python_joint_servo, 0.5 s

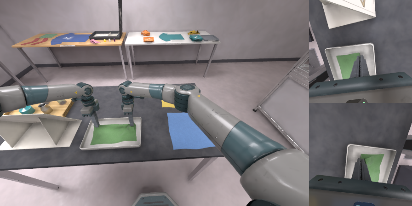R joints 75 -7 -94 57 -89 86 -27, 584 129 29, -26 0 -97, -97 -1 26, 2. L joints 86 46 -113 85 -81 75 -53, 583 360 29, -25 -1 -97, 97 1 -25, 2. Torso joints 800. Base. Camera 138 -1 676, 70 -4 -72, -5 -100 0
right.servo_j([1.301, -0.116, -1.646, 0.988, -1.545, 1.501, -0.477])
right.gripper.move(0.002)
left.servo_j([1.503, 0.801, -1.973, 1.478, -1.411, 1.314, -0.930])
left.gripper.move(0.002)
torso.move(0.800)
base.move(0.000, 0.000, 0.000)

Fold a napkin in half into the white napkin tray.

right.servo_j([1.298, -0.123, -1.646, 0.965, -1.544, 1.503, -0.492])
right.gripper.move(0.026)
left.servo_j([1.497, 0.793, -1.973, 1.462, -1.409, 1.316, -0.937])
left.gripper.move(0.026)
